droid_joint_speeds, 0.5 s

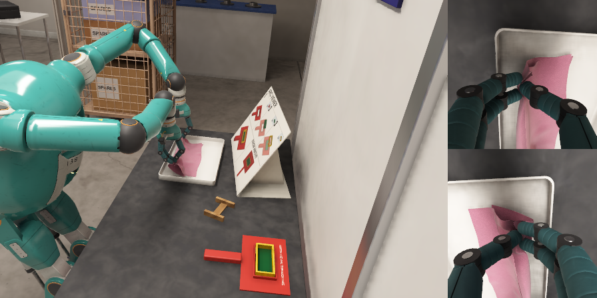R joints 107 11 -76 80 -102 87 92, 430 152 57, 11 1 -99, -99 1 -11, 0, tips 0 -9 144, 12 3 145, -12 3 145. L joints 119 94 -117 121 -91 57 48, 428 349 56, 11 0 -99, 99 -1 11, 0, tips 0 5 143, 12 -8 145, -12 -7 145. Torso joints 429. Base. Camera 688 -982 773, -5 87 -50, 99 10 6

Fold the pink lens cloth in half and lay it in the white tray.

[0.19, 0.06, 0.13, 0.14, 0.10, 0.17, 0.11, 1.00, 0.000, 0.000, 0.000, 0.000, 0.000, 0.000, 0.000, 0.000, 0.000, 0.20, 0.21, 0.19, 0.11, 0.15, 0.30, -0.08, 1.00, 0.000, 0.000, 0.000, 0.000, 0.000, 0.000, 0.000, 0.000, 0.000, 0.000, 0.000, 0.000, 0.000]
